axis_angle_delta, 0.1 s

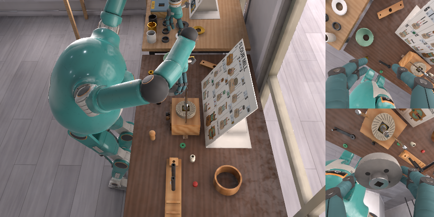R 376 -88 313, -29 -20 -94, 60 -80 -1, 92, tips 0 -58 146, 12 52 146, -12 52 147. L 384 247 345, 0 -1 -100, 59 -81 1, 54, tips 0 36 145, 12 -35 146, -12 -35 147. Base. Camera 413 -934 1221, -6 62 -79, 100 5 -3

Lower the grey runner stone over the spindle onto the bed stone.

right position: 4.1 1.9 0.9; rotation: 0.31 -0.16 0.94 1.2; gripper: 7.7; thumb: 0.0 2.4 0.0; index: 0.0 -1.9 -0.1; middle: 0.0 -1.9 -0.1
left position: 0.0 0.0 0.0; rotation: -0.96 0.29 -0.02 0.1; gripper: 5.4; thumb: 0.0 0.1 0.0; index: 0.0 0.0 0.0; middle: 0.0 0.0 0.0
base: 0.0 0.0 0.0
